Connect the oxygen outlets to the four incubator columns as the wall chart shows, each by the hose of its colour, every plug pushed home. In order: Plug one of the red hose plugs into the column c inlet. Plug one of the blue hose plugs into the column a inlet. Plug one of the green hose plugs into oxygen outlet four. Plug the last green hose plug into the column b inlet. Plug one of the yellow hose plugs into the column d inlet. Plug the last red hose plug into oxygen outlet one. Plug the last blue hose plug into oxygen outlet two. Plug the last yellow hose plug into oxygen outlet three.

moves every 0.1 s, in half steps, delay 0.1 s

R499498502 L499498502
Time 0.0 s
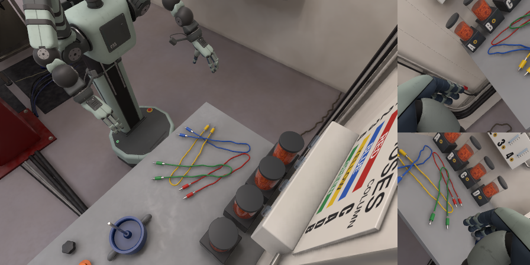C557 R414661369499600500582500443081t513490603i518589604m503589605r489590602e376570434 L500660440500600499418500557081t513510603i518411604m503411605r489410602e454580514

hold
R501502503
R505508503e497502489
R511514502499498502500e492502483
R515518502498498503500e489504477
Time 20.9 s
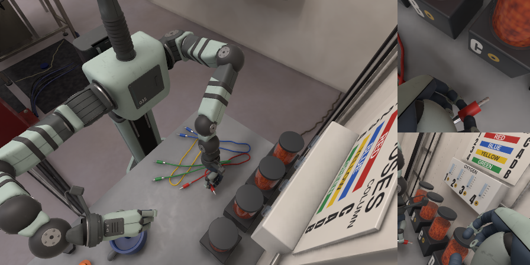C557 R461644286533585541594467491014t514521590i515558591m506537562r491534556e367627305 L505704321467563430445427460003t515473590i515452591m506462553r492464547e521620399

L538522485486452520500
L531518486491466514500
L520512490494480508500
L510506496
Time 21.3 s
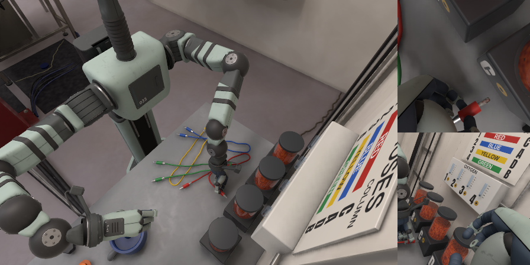C557 R461644286533585541594467491014t514521590i515558591m506537562r491534556e367627305 L512708317480555419465419454003t515473590i515452591m506462553r492464547e525626400

L504502502497498500500
hold
hold
hold
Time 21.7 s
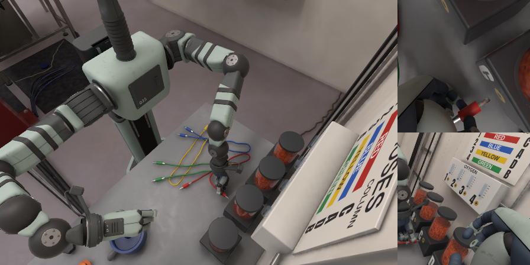C557 R461644286533585541594467491014t514521590i515558591m506537562r491534556e367627305 L513709317481554418465418454003t515473590i515452591m506462553r492464547e525627400

hold
L497498503
hold
hold
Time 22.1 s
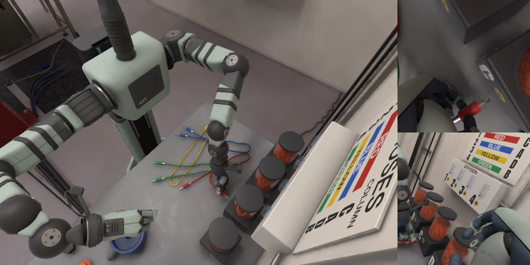C557 R461644286533585541594467491014t514521590i515558591m506537562r491534556e367627305 L513709317481554418465418454003t515473590i515452591m506462553r492464547e525627400

hold
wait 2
L501498502
L502496499
L503496497
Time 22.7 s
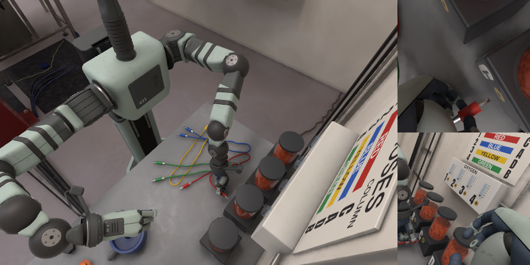C557 R461644286533585541594467491014t514521590i515558591m506537562r491534556e367627305 L513708316481554418465418454003t515473590i515452591m506462553r492464547e525627400

L506496498
L507496496
L509496495
L507496496
